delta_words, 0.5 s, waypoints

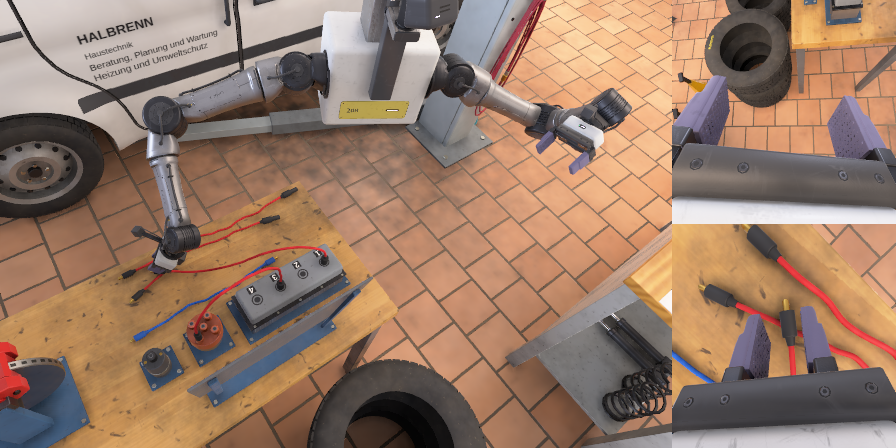R -396 1198 584, -56 83 -4, 4 7 100, 32. L 662 787 741, -65 55 -53, -47 27 84, 94. Camera 1263, 9 84 53, 99 -11 0

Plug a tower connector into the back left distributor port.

R left 2 down 36 near 4 tipaway 4 ccw 1 L right 0 tipaway 0
